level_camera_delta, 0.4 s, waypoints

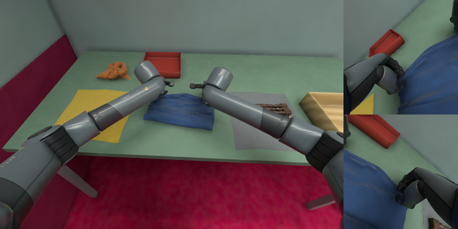R 160 522 558, -1 100 2, 14 -1 99, 12, tips 17 34 122, 25 62 123, 6 64 123, -14 61 121. L -56 522 586, 1 100 0, -13 1 -99, 14, tips 18 -34 122, 25 -62 124, 6 -66 123, -14 -63 121. Base. Head 0 49. Camera 537, 0 75 66, 100 0 0

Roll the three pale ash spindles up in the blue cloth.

R500505498500500500495t501503499i500499500m500498500r500499500 L499505498499500500495t500497500i500502500m500501500r500502500 B500500501 E500500
